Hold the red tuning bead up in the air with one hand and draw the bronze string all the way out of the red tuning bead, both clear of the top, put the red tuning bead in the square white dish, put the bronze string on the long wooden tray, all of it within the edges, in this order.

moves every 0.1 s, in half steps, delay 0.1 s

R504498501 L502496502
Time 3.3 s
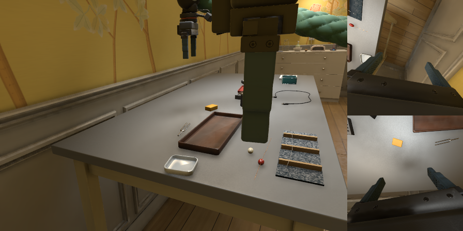C518 R515517489500600500469500405110e630480541 L522521309500600500469500405110e617488227

R505498495500498500500 L505496505500502500500
R510498488498494500490 L508500511500508500490
R519500472496488499500 L513504524500516500500
R528502454494480499488 L519508539500526500490
R537504436493472497500 L526512552500536500500
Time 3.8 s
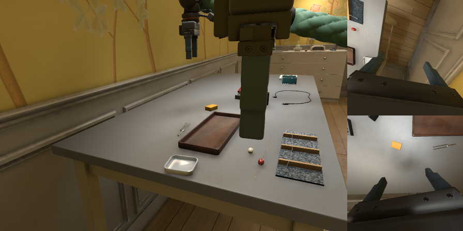C518 R517517486501600499473499404100e631480541 L523522311500600500463500407100e616488228

R543508425491466496489e484514489 L527516560500542500489e477484520
R548510418489464496500 L530518566500546500500e474482523
R550508416489464496488 L533520567500548500490e472482525
R552510415491462496500 L533524569500548500500e470486526
R550510416491462496489 L531524568500546500489e469486528
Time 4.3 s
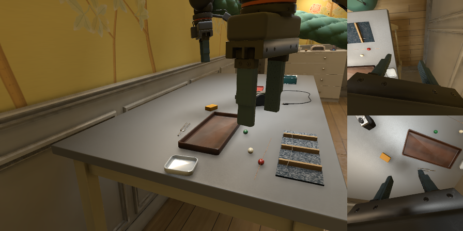C518 R529520464506599491507491401065e629483541 L531528329500600499427500432069e612485231

R548510416489464496500 L530524566502548500500e469486528
R548512418489464496489 L530524564502548500489
R550512418489464496500 L530528564500546500500
R550514418489464496488 L530530564500546502490
R550516418489462496500e466526468 L530534564500548500500e464490535
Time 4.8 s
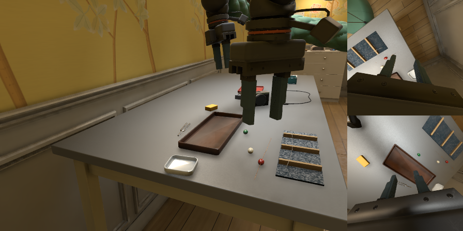C518 R542524441513598486539482410033e624488537 L538536346500600499405500469038e605482238

R550516418491462496493 L530536562502548500493e463488539
R550518418491462496500 L529540560502548500500
R550520418489464496500 L527542556500548500500
R548524420489464496500 L524548553500546500500
R547528422489462496500 L524552551500548500500e460506538
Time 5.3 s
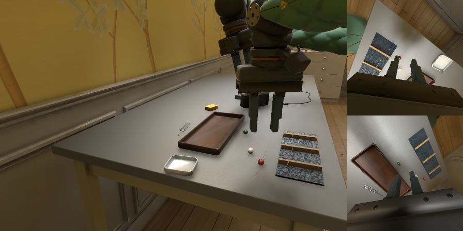C518 R554530419522596483566473430024e617493530 L545547362500600499401500513030e597481246

R544532429491466496500 L520550541502544500500e466506535
R538528442491472496500 L516544532502538500500
R529524458493478497500 L512534522500528502500
R518516474496486499500e484520477 L509522515500518502500
R510508488498492498500e492510487 L506508509500508500500
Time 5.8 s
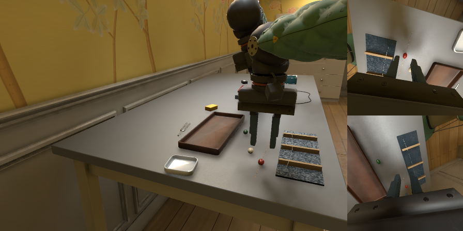C518 R563538403530594484581466452024e610502521 L549560370500600500411500546030e590482253

Re495510493 L505502503
hold
hold
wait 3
R505494503 L504494501
L504492501
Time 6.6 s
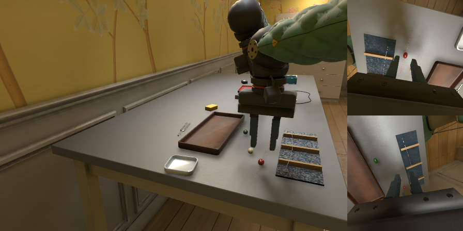C518 R564539402531594484582465455024e609502520 L549561371500600500412500548030e589482253

hold
hold
L502498502
L502500502
L503506504
L501514504
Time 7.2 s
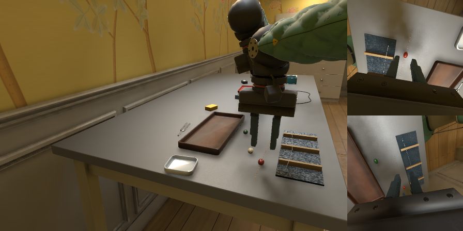C518 R564538402531594484582465455024e609502520 L550560371500600500412500548030e589482253

L501528504500502500500
L501538504
L503540504e484514513
L503532504500500502500e488510510
L502518502e491506508
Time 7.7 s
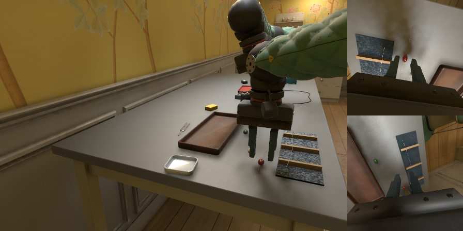C518 R564539402531594484582465455024e609502520 L549569372500600500413500549030e587485255

L502508500
L502500502
hold
L502496502500500500479
hold
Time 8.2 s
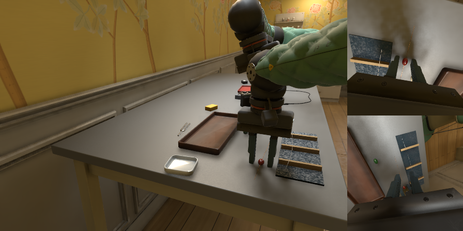C518 R564538402531594484582465455024e609502520 L549572372500600500413500549030e587486255

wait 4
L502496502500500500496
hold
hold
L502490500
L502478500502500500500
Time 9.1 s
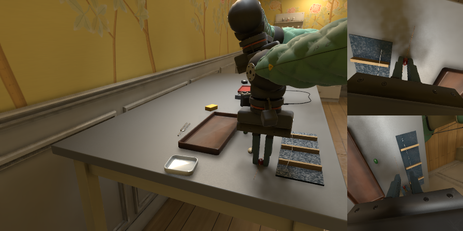C518 R564538402531594484582465455024e609502520 L549572372500600500413500549013e587486255

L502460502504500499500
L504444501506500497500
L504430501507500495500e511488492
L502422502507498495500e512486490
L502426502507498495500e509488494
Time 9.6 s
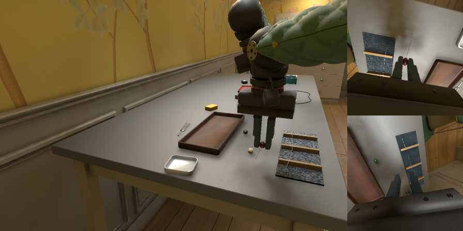C518 R564538402531594484582465455024e609502520 L549561372502600504413500549013e590484252

L502436502506500497500
L502456500504500497500
L502472500
L502484502
hold
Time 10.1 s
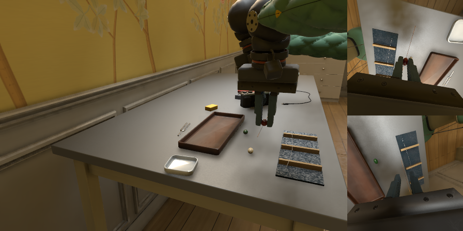C518 R564538402531594484582465455024e609502520 L549547372505599509412500548013e593481250

hold
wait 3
R502502498
R501510492
R499522484500500502500
R498532478
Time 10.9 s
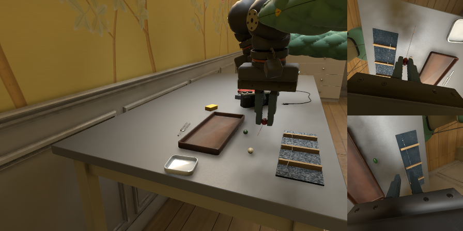C518 R564540401531594484582465455024e609503519 L549547372505599509412500548013e593481250

R500532478
R501526482
R502516489
R505508495
hold
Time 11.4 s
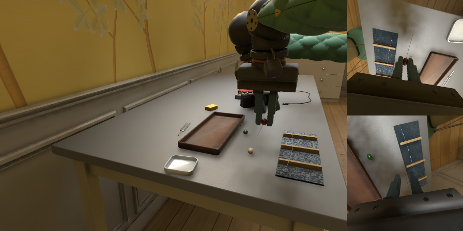C518 R563547396530594484582466454024e606507516 L549547372505599509412500548013e593481250

hold
R502498502500500500476
hold
hold
hold
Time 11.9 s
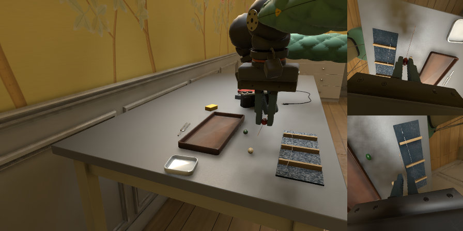C518 R563548396530594484582466454001e606508516 L549547372505599509412500548013e593481250

hold
hold
R505496507
R509496515
R515496528e509498517
R523496538
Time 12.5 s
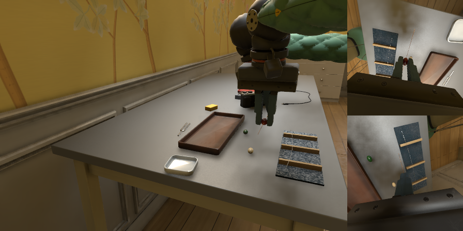C518 R564548398530594484582466454000e607508517 L549547372505599509412500548013e593481250

R529494550
R532496555
R533496559
R533496559
R530496553e530502543
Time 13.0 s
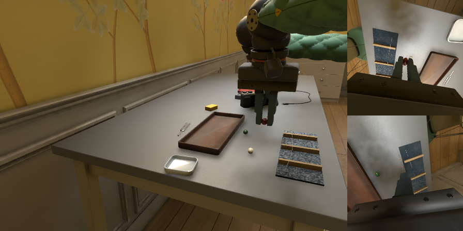C518 R572548412530594484582466454000e614508529 L549547372505599509412500548013e593481250

R526496542e524498532
R520494529e516502521
R511498518e508510513 L502498500
R506498509e500510502
Re495510495
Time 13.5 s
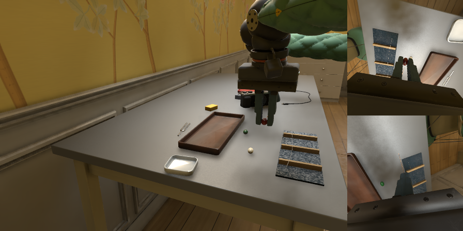C518 R576547420530594484582466454000e621507538 L549547372505599509412500548013e593482250

hold
hold
hold
R502496502
hold
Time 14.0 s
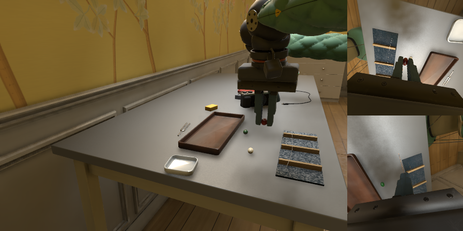C518 R576547420530594484582466454000e621508538 L549547372505599509412500548013e593481250

hold
hold
R497498505500500502500 L494496501
R491498508503500504500 L480496502
R480500514503500506500 L460498501498500502500e482496522
R469502518503500508500 L439502501e477494529
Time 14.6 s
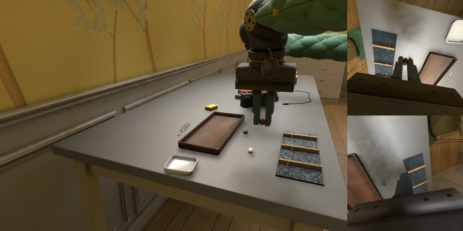C518 R576547421529594484582467454000e621507539 L548547372505599509412500548013e592482250

R456502524504500509500 L421504500496500503500e468496538
R448504528506500511500 L411508500494502503500e463500543
R449504530506500513500 L404512499495502505500e460504548
R449506530506500513500 L406520499495500505500e460504550
R449506530506500513500 L410528498495500505500e460508550
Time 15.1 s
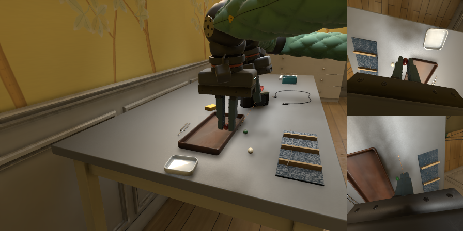C518 R563549427521597489585476453000e621506538 L526549371504600505413501549013e586480259

R448510528506500513500 L416538499497500505500e460512550
R448514528507500515500 L429550501497500505500
R450518527507498515500 L445556500497500505500
R454522527506498513500 L467554500497500505500
R456524524506500513500 L482548499
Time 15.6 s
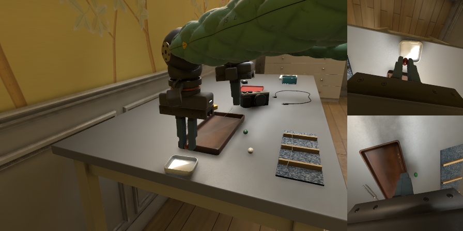C518 R549553434509599495587489452000e620505537 L505561371501600502413500549013e578483268

R465526519506500511500e492510491 L494534501e483516519
R473526517504500509500e492508491 L500522500
R484518511503500508500e492510491 L504510501
R491510508 L504504501
hold
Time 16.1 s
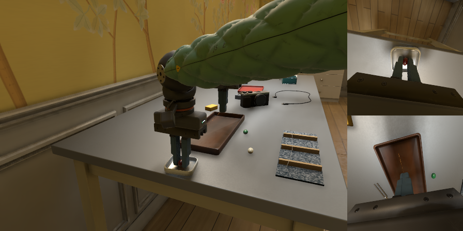C518 R540560439501600499588499452000e620506537 L502570371500600501413499548013e576486270

R502498502500500502500
hold
L502496502
R502498500
hold
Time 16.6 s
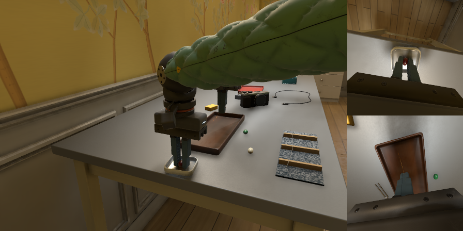C518 R539561440500600500588501452000e620507537 L502571371500600501413499548013e576487270

hold
R502496502
hold
L502496502498500500511
hold
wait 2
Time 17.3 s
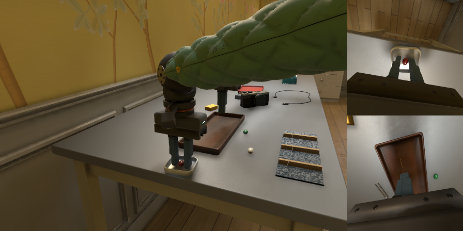C518 R539561440500600500588501452000e620507537 L502571371500600500413499549023e575486271

hold
R502502500 L502492500
R502510500 L502486500
R500522500 L502470502
R500532500498500500500 L502452502
R500530500 L502434498e499482508
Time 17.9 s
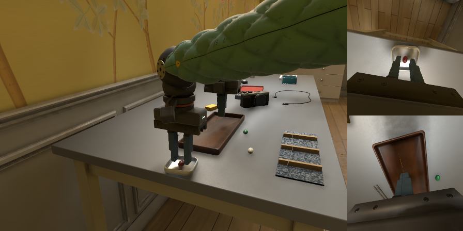C518 R539564439500600500588501452000e620508537 L502568371500600501413499548024e576486270

R502524500 L499420494e503474508
R504516499500500500500 L498414488e503476508
R504512501 L495420485e503484506
R500506502 L493434483e501488506
L496460487e497494507
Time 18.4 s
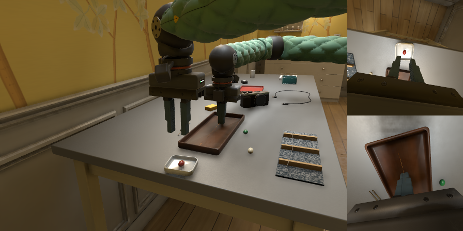C518 R539570439500600500588500452000e619512537 L501549369499600501413499548024e579479269

L497478492
hold
R504498501
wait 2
R502496500500500500513
hold
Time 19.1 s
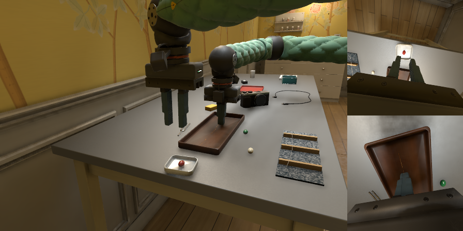C518 R538571439500600500588500452000e619512537 L500544367500600500413500548024e580477268

hold
R502498502
hold
R502494502
R502486502
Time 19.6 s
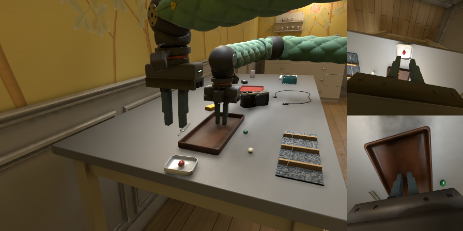C518 R538571439500600500588500452013e619512537 L500544367500600500413500548024e580477268

R502470502
R502454500
R502436500
R502422500e496470491
R502414502e496462489
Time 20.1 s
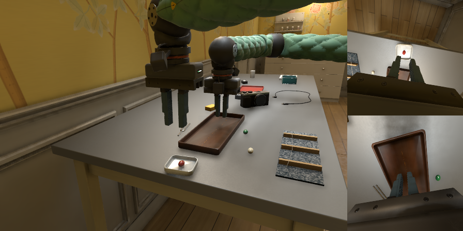C518 R538562439500600500588500452013e619509537 L500544367500600500413500548024e580477268

R504418501e496468489
R502436502e496474489
R502456502
R502476502
hold
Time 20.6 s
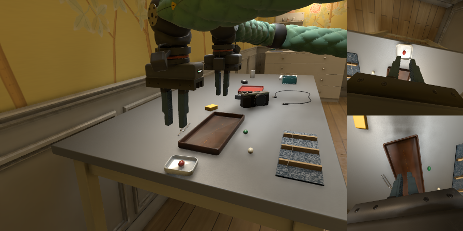C518 R538544439500600500588500452013e620499536 L500544367500600500413500548024e580478268

hold
hold
hold
hold
hold
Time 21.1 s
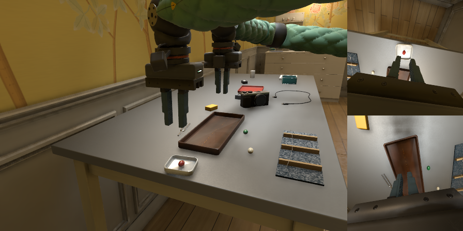C518 R538544439500600500588500452013e620498536 L500544367500600500413500548024e580477268

hold
hold
hold
hold
hold
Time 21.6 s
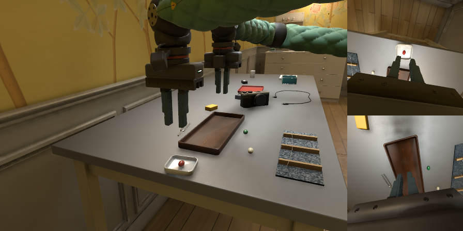C518 R538544439500600500588500452013e620498536 L500544367500600500413500548024e580478268

done
